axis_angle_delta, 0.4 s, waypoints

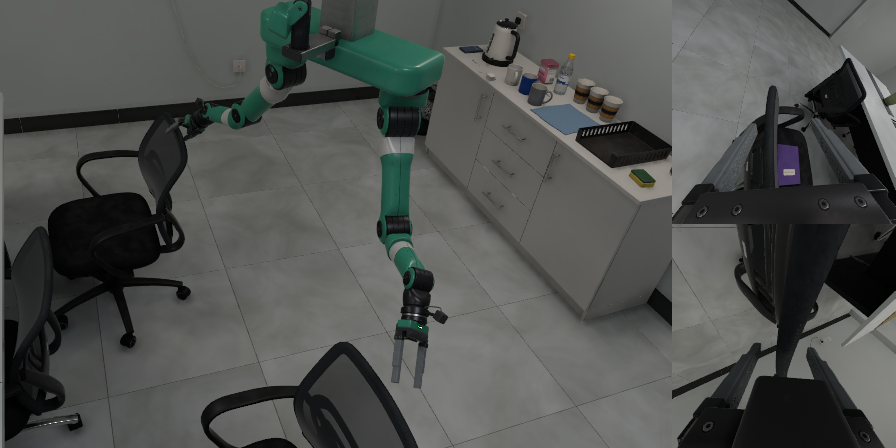R -71 -784 803, 7 -74 -67, 73 -42 54, 67. L 426 563 902, 71 41 -57, 70 -37 61, 80. Camera 1336 880 2063, -67 -42 -61, -59 80 10

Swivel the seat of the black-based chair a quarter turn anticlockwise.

right position: -1.7 0.3 5.6; rotation: -0.32 0.90 -0.30 3.1; gripper: 8.0
left position: 0.0 0.0 0.0
